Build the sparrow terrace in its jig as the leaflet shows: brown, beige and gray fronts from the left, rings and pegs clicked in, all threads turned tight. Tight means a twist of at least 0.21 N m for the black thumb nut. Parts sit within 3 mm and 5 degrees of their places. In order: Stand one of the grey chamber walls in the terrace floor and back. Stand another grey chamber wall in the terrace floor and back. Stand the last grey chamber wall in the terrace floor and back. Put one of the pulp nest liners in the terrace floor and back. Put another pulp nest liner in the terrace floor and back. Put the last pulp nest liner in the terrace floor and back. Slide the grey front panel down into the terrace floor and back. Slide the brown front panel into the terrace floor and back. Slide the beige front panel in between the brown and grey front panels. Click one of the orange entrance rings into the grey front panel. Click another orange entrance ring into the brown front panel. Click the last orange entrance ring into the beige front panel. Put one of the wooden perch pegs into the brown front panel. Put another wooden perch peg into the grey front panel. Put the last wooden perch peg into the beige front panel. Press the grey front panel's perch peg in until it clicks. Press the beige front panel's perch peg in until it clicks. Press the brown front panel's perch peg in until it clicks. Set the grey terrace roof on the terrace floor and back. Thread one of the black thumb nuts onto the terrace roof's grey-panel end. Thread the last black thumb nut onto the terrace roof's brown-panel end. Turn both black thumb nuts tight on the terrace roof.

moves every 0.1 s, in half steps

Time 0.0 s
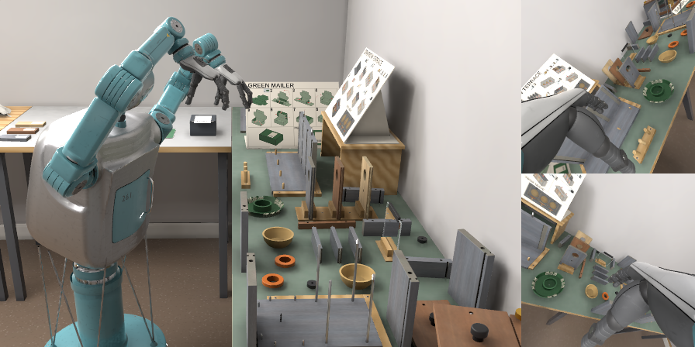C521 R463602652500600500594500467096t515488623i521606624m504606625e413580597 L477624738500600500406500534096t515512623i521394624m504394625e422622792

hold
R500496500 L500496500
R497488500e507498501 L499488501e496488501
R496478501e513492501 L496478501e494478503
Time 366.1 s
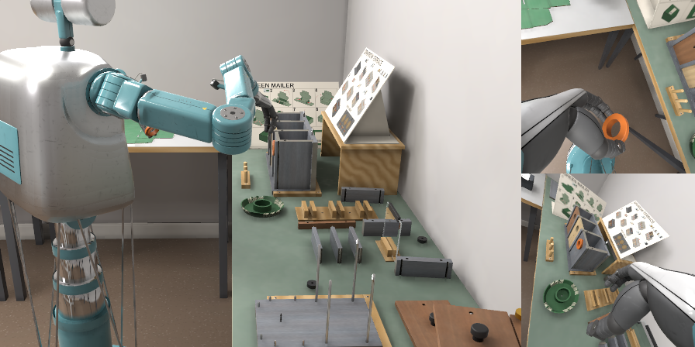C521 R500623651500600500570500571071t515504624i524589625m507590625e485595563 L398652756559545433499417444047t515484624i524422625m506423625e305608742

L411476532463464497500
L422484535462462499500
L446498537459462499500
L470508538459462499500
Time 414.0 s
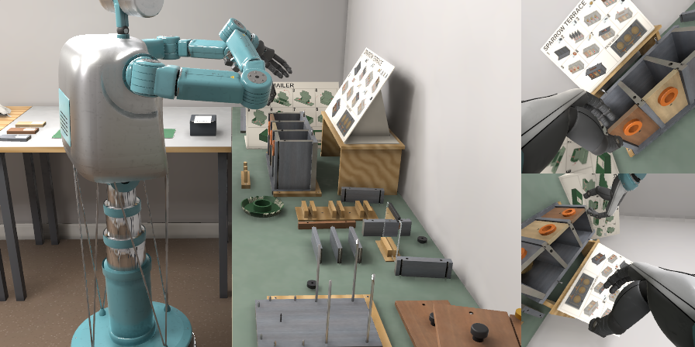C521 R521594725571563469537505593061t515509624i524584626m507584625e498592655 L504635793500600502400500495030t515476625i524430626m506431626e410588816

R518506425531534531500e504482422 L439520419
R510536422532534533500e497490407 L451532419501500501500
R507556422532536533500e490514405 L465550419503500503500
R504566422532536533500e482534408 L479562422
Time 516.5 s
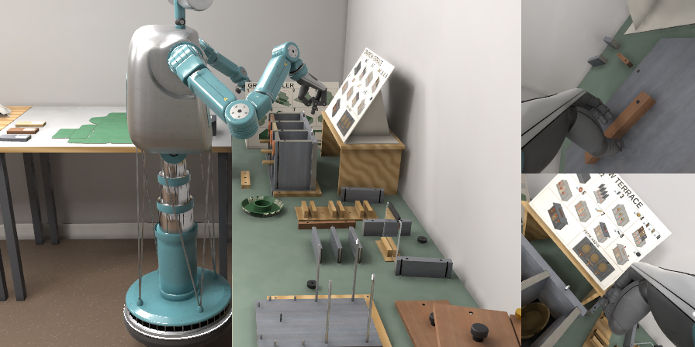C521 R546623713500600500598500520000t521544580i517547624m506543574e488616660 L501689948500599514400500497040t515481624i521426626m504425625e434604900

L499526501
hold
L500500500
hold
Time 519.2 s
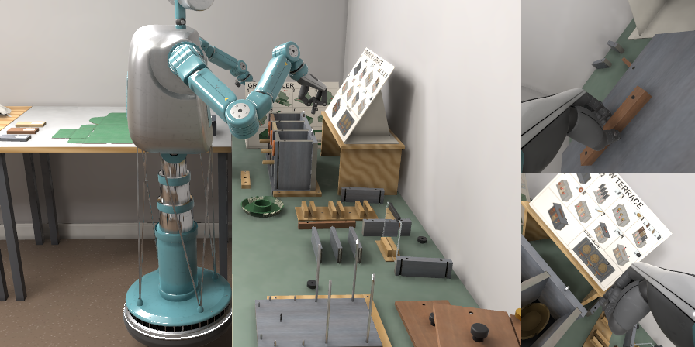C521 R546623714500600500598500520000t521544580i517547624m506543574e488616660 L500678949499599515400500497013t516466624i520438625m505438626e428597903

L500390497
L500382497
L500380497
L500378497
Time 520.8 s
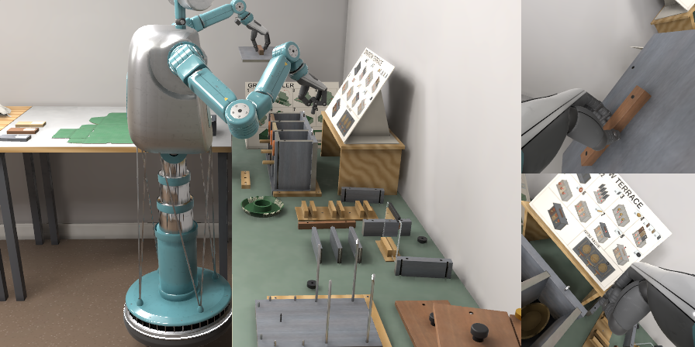C521 R546623714500600500598500520000t521544580i517547624m506543574e488616660 L501605934500599515400500497013t517466624i520438625m505438626e414581904

hold
hold
hold
hold
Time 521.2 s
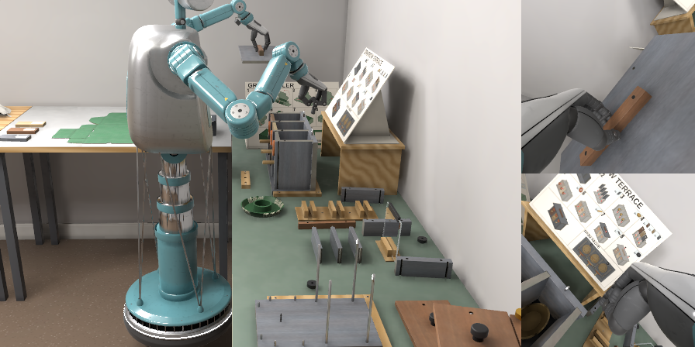C521 R546623714500600500598500520000t521544580i517547624m506543574e488616660 L501605934500599515400500497013t517466624i520438625m505438625e414581904

B496496496
B490488488
B483480480
Lt503460477 B476473473
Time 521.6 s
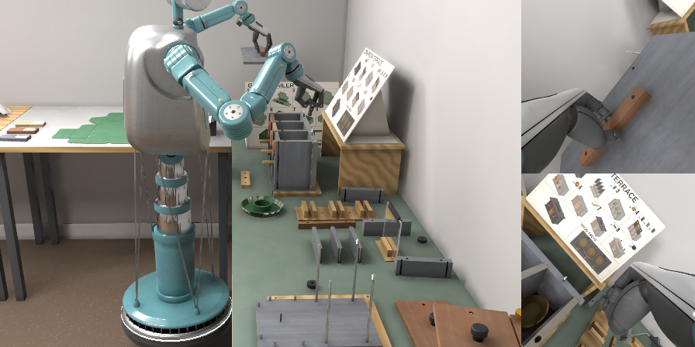C521 R542623705500600499599500517000t521544580i517547624m506543574e481616653 L504606926500599514400500500013t517466624i520438625m505438625e416581899

B469466467
B464461461
B460457456
B458454453
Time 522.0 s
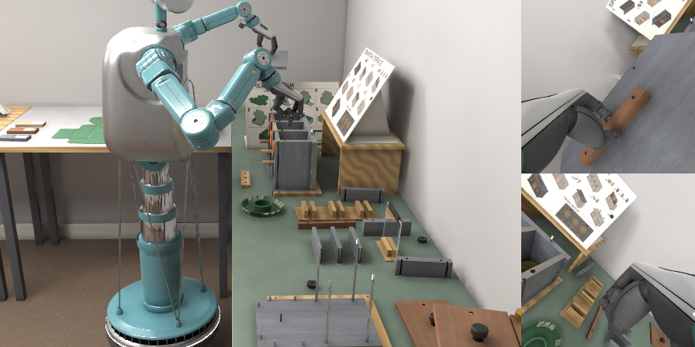C521 R524623676500600500600500507000t521544580i517547624m506543574e455616627 L509606900501599514401500510013t516466624i520438625m505438626e419581879

B456453451
B455453451
B456453452
B459455455
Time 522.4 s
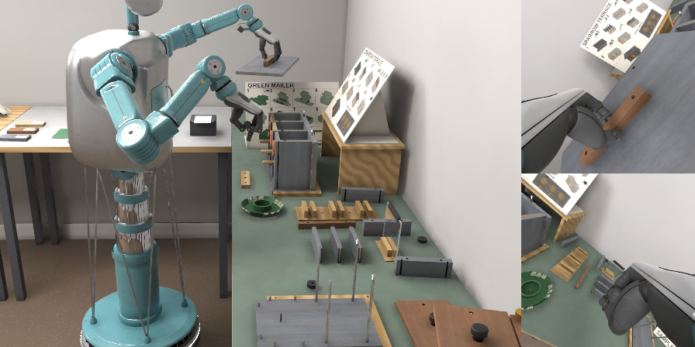C521 R489623633500600500599500490000t521544580i517547624m506543574e418617599 L511605856504599514404500527013t516466624i520438625m505438626e420581854

B462459458
B467464463
B472470469
B478476476
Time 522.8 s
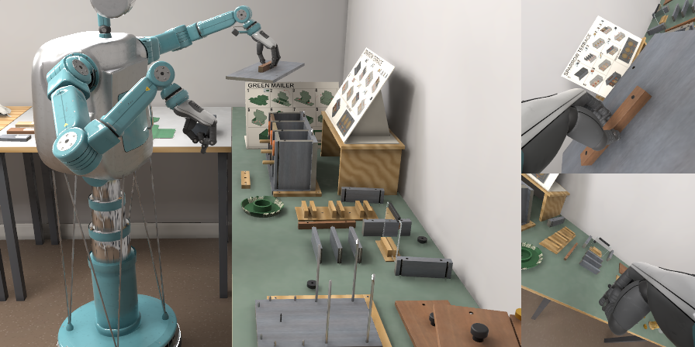C521 R461623606500600500598500478000t521544580i517547624m506543574e386617581 L509605825506599514407500538013t516466624i520438625m505438626e418581834

B485484483
B493492491
hold
hold
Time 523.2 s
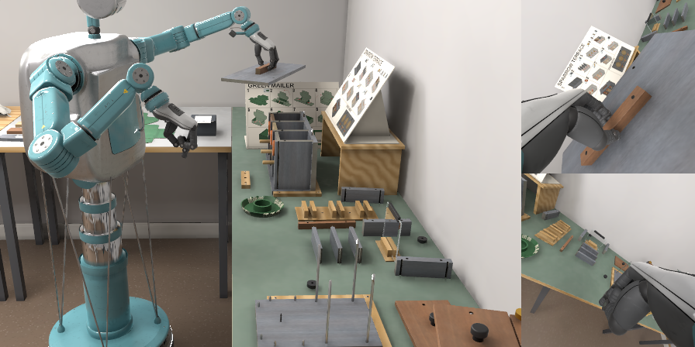C521 R452623600500600500597500475000t521544580i517547624m506543574e376617577 L507605817506599513409500541013t516466624i520438625m505438626e417581829

hold
Lt502460478
hold
hold
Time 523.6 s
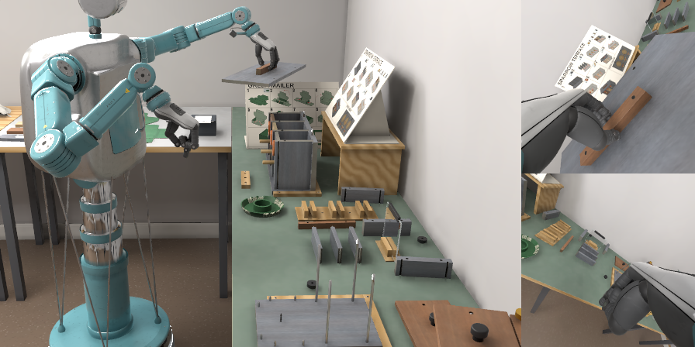C521 R453623600500600500597500475000t521544580i517547624m506543574e377616577 L508605817506599513409500541013t516466624i520438625m505438626e417581829

hold
hold
hold
L494500477500496500500
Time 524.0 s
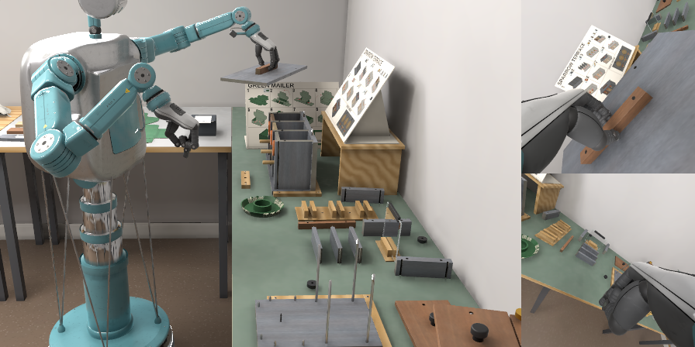C521 R453623600500600500597500475000t521544580i517547624m506543574e377616577 L508605817506599513409500541013t515466624i520438625m505437626e417581829

L492512455500490500500
L489522432500486500500
L487526419501482499500
L486532407500478500500
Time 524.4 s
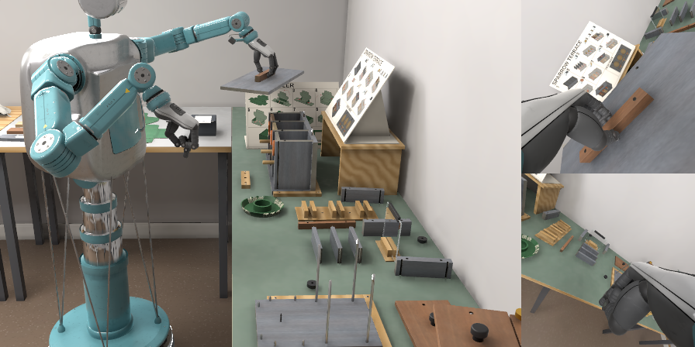C521 R453623600500600500597500475000t521544580i517547624m506543574e377616577 L506611805505599514405500532013t515466624i520438625m505437626e416582829

L485536400499478499500
L485538397500476500500t504460478i499528487m500518491
L485538397500476500500
L485538397499476499500
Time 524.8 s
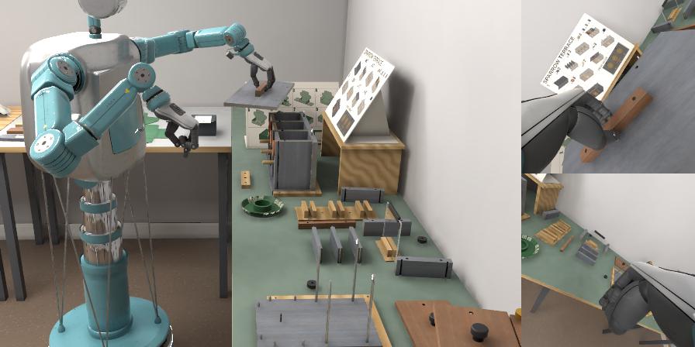C521 R453623600500600500597500475000t521544580i517547624m506543574e377616577 L503621784502599515401500516013t515466624i522438625m505437626e422584827

L486536401499478499500
L487532411500480500500e558508465
L489524424500482500500e554506463
L490516442500486500500e544506465
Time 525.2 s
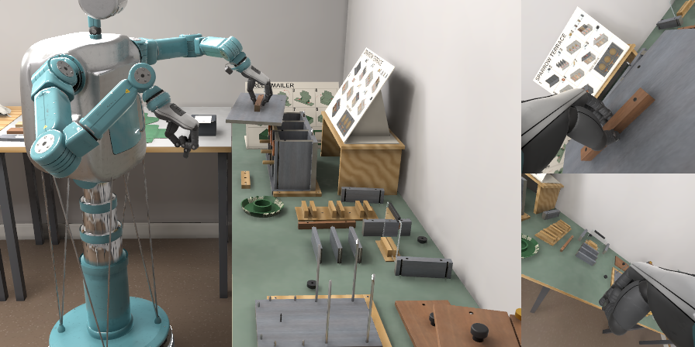C521 R453623600500600500597500475000t521544580i517547624m506543574e377617577 L500629765501599515400500501013t515466624i522438625m506437626e434586819

L492510458500490500500e531506475
L494502477e517502486
L497496492t505460477i497527487e507502493
Le500498500
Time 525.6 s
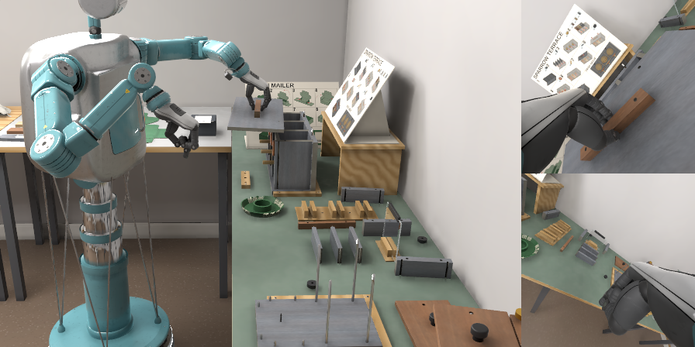C521 R453623600500600500597500475000t521544580i517547624m506543574e377616577 L499632760500599515400500497013t515466624i523438625m506437626e438587816

hold
Li496526488
hold
hold
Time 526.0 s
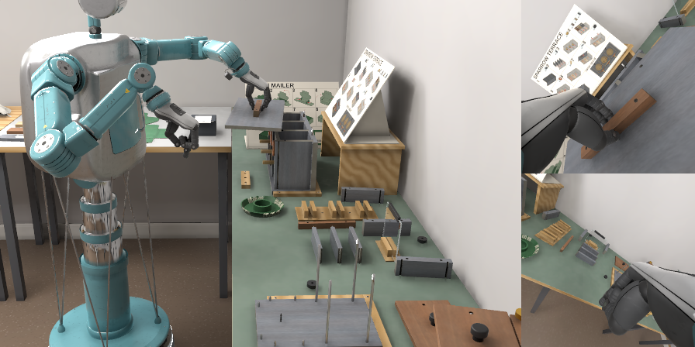C521 R453623600500600500597500475000t521544580i517547624m506543574e377616577 L499632760500599515400500497013t515466624i523439625m506437626e438587816

hold
Lt506460477
hold
hold
